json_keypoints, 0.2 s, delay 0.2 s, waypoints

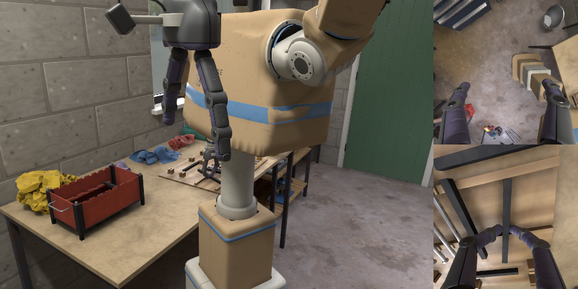R -178 -493 32, 2 -10 -99, 96 27 -1, 10, tips 0 -13 146, 0 14 147. L 320 360 559, 0 0 -100, 0 -100 0, 126, tips 0 75 146, 0 -74 147. Base. Camera 479 693 672, -48 -81 -34, -87 50 1
{"right": {"points": [-181.1, -480.4, 151.2, -193.1, -496.8, 32.0, -163.8, -488.7, 31.8], "thumb": [0.0, -13.3, 145.9], "index": [0.0, 13.7, 146.5]}, "left": {"points": [320.3, 360.1, 679.5, 320.0, 287.2, 559.3, 320.0, 433.3, 559.6], "thumb": [0.0, 74.6, 146.0], "index": [0.0, -74.0, 146.6]}, "base": [0.0, 0.0, 0.000]}

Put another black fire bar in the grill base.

{"right": {"points": [-177.8, -479.2, 169.7, -183.8, -494.8, 50.4, -164.0, -489.1, 50.5], "thumb": [0.0, 19.4, 124.4], "index": [0.0, -31.5, 111.9]}, "left": {"points": [319.9, 360.0, 679.7, 319.8, 287.1, 559.6, 319.8, 433.2, 559.8]}}
